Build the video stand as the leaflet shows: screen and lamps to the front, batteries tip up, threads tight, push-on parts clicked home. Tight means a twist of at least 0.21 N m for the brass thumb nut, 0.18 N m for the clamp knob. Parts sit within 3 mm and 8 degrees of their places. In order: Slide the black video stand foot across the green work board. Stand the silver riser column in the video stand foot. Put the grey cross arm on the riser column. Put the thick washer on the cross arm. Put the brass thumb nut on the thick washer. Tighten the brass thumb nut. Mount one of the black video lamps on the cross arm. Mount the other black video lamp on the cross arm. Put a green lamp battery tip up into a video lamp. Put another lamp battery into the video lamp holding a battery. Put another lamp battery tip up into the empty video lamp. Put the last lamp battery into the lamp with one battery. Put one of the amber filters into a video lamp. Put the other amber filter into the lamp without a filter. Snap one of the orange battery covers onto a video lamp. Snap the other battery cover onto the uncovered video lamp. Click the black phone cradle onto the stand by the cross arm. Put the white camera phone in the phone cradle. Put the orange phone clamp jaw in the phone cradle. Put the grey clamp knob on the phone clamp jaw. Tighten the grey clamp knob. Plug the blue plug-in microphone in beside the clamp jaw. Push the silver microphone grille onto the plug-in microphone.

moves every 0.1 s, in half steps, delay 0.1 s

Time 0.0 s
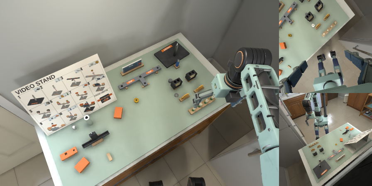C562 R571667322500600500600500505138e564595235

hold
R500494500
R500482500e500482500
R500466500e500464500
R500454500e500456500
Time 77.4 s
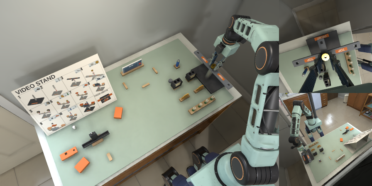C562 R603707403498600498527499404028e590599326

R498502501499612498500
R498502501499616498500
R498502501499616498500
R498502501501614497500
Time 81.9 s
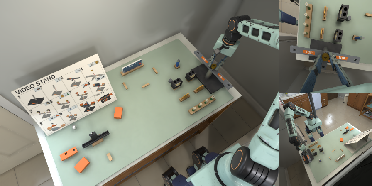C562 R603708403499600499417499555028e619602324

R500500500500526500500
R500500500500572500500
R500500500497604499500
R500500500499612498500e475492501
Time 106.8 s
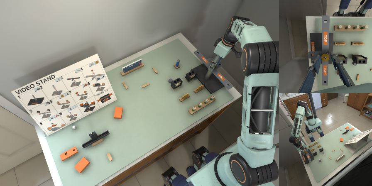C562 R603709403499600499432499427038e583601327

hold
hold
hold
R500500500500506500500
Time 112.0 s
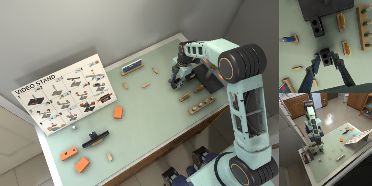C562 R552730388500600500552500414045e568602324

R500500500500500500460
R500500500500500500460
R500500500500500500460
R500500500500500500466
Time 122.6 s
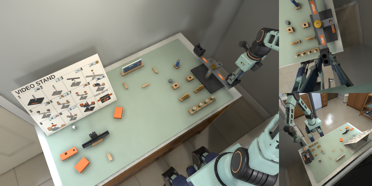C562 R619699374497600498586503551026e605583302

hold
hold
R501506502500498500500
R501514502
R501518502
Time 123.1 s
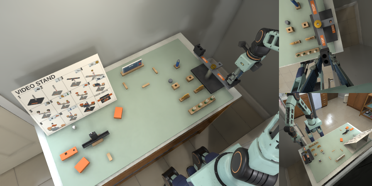C562 R619700375498600499586503552026e605584302

R500514500502500499500
R500508500
hold
hold
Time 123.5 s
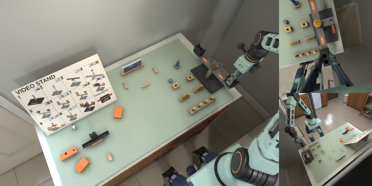C562 R619703374498600499586502552026e606584303

R500508500
R500516500
R500518500
R500514500
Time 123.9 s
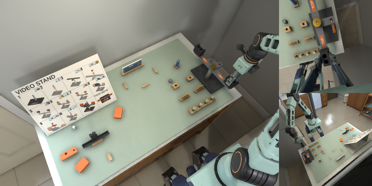C562 R619705374498600499586502552026e606585304

R500508500
R500504500500500500511
hold
hold
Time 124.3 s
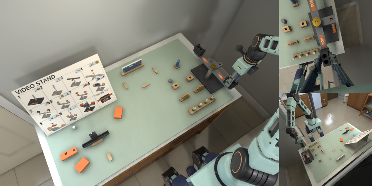C562 R619706374498600499586502552034e606585305

hold
hold
hold
R501486502
R500468500
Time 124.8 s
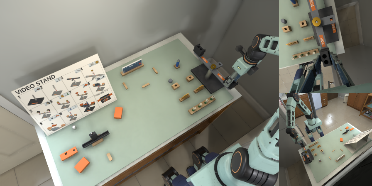C562 R619706374498600499586502552037e606585305

R497452497
R489448493
R459460477
R431482459
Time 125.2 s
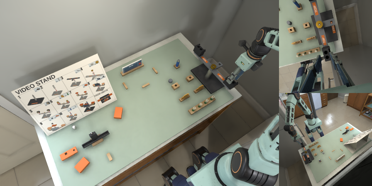C562 R615696372498600499586502552037e603581298

R413510449499500498500
R410534446499500498497
R414550447
R415556449
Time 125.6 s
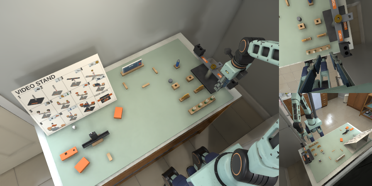C562 R596702361499600500586501552034e597579291

R418562450500500500500
R423564455
R436564461
R449558470
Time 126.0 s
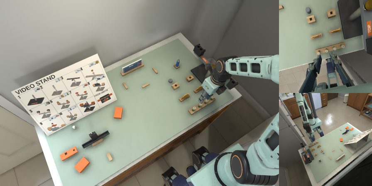C562 R579716350500600500586500552034e592580294

R466546479501498502500e495512531
R482532489e501510525
R494518495
R497506499500500500500
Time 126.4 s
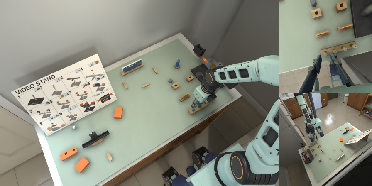C562 R574723348500600500585500552034e591581299

hold
hold
hold
R500514500
R500528500
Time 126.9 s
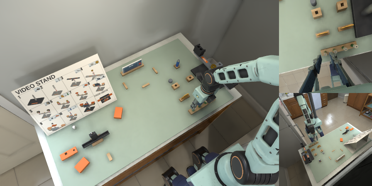C562 R574724348500600500585500552034e591582301

R500534500
R500528500
R502516499500500500500
hold
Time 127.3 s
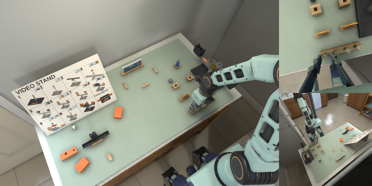C562 R574730347500600500585500552034e590584306

hold
R500500500500500500466
hold
hold
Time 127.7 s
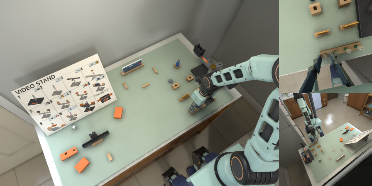C562 R574731347500600500585500552027e590585306

hold
hold
hold
hold
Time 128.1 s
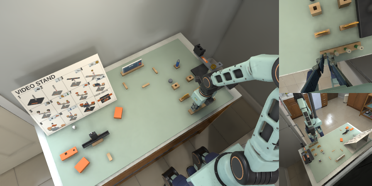C562 R574731347500600500585500552013e590585306

hold
R500484500
R499466503
R501450516
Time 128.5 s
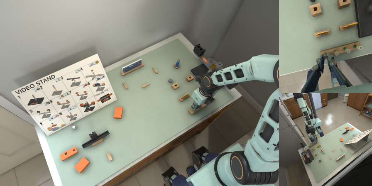C562 R574727348500600500585500552012e591583303

R504440534
R509436562
R511436584
R512438599498500501500
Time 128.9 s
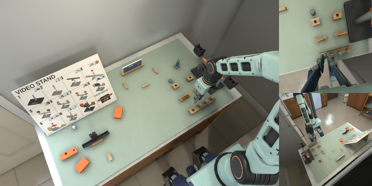C562 R576713360500600499585501552012e593582300

R513442603
R512444605
R512448607
R513452609501500502500
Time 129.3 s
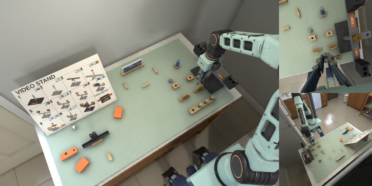C562 R578702380499600498585501552012e594585307

R512454607
R514456607
R513460609
R513466609
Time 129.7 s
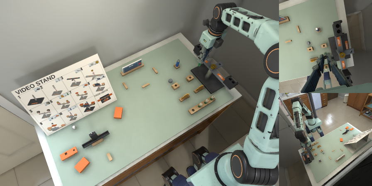C562 R581690407498600498585503552012e595597325

R512470605
R509482591503500501500
R507492575
R506500561
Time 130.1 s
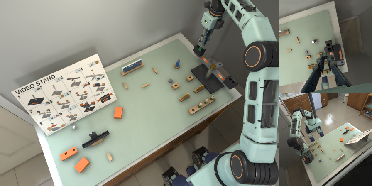C562 R584685427497600498585503553012e594616341

R505514542
R501524523
hold
R501504502
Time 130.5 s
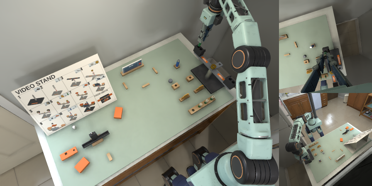C562 R584688433497600498585503553012e593626346

hold
hold
hold
R498508501498502501500
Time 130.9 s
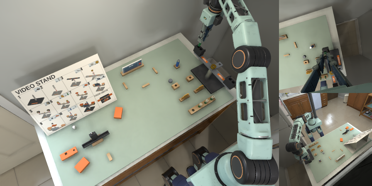C562 R584688433498600499585503553012e593625346

R500516500
R501520502
R500514500
R500510500
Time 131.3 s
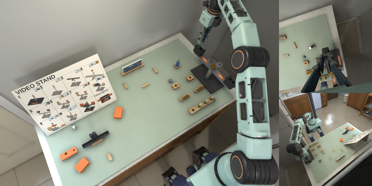C562 R584692433497600498585503552012e593627347

hold
R500500500
hold
hold
R500508500
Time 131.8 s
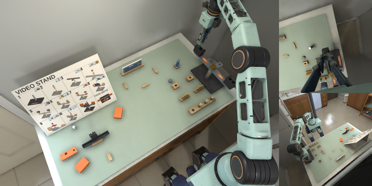C562 R584692433497600498586503552012e593626347

R500520500
R498528501
R498532501
R499526498
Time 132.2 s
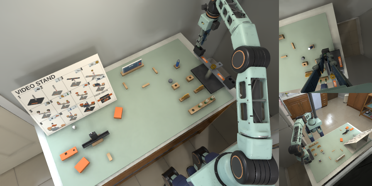C562 R584698433497600498586503552012e593627347

R500516500
R500506500500500500500
R500504500500500500511
hold
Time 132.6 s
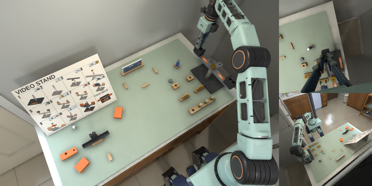C562 R584700433497600498586503552013e594626347

hold
R500504500497500499500
hold
hold
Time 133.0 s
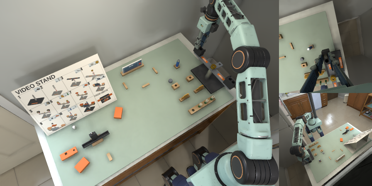C562 R584700433498600497586503552023e593627347

hold
hold
R500490500
R501474496
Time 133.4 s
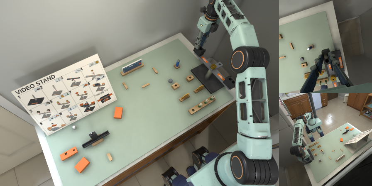C562 R584700433498600497586503552024e593627347

R499462471
R500462439500500500503
R500480412502500499500
R499504402502500499503
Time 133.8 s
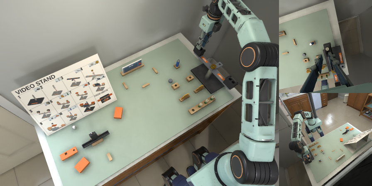C562 R584692424498600498586503552027e594616341

R500520393e517414419
R501528389498500501503
R500536385497498499500
R498540385
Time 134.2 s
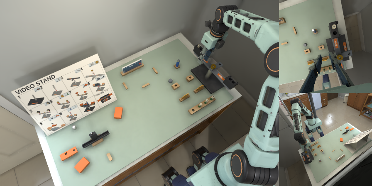C562 R584697401498600499586502552030e597596323

R500544385
R501546389498500501504
R500550393500500500500
R499554396
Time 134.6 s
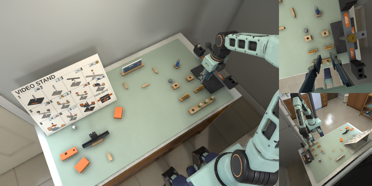C562 R584707376499600500585501552034e597586308

R499556402497500499500
R500556418
R499548444
R500538466
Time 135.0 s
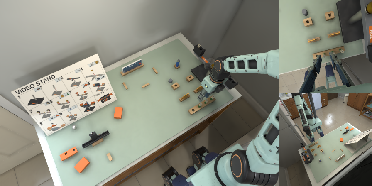C562 R584719356500600500585500552034e595582301

R500522487
R501510496500500500500
hold
hold
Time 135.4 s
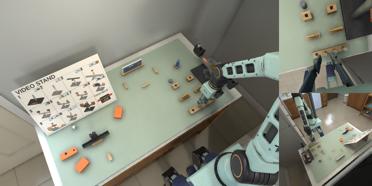C562 R584724353500600500585500552034e595583302

hold
R498514501
R498528501
R500534500
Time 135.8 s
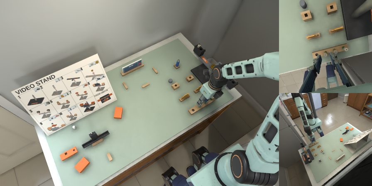C562 R584726353500600500585500552034e595583303

R500528500
R500516500
hold
hold
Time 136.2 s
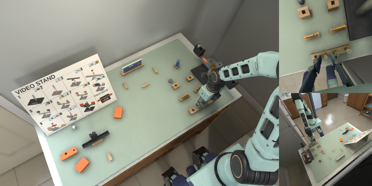C562 R584731353500600500585500552034e595586308

R500500500500500500466
hold
hold
hold
hold
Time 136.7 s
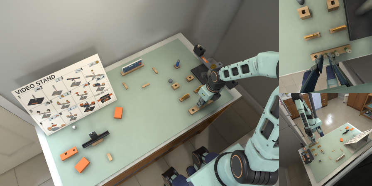C562 R584731353500600500585500552014e595586308

hold
hold
hold
R500484500
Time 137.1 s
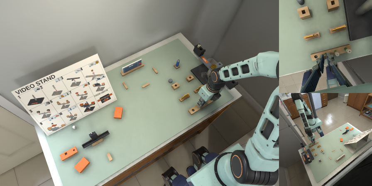C562 R584731353500600500585500552013e595586308

R501466504
R501448516
R503438537
R503432564
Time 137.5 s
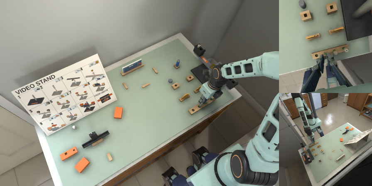C562 R584724355500600500585500552013e595583303

R503432585
R504432599
R505436603
R506440607501500502500
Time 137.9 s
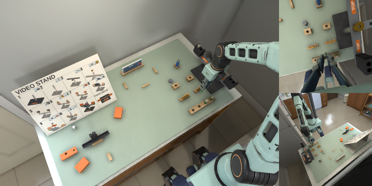C562 R585709372500600499585501552013e596584305

R506444607
R506450607500500500500
R504452608500500500500
R503454610
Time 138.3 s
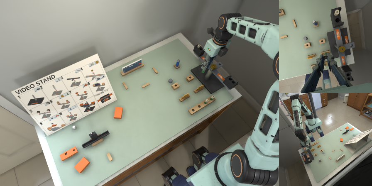C562 R586696395499600498585502552013e597591317

R503458612
R504470608501500502500
R504486595
R505506563
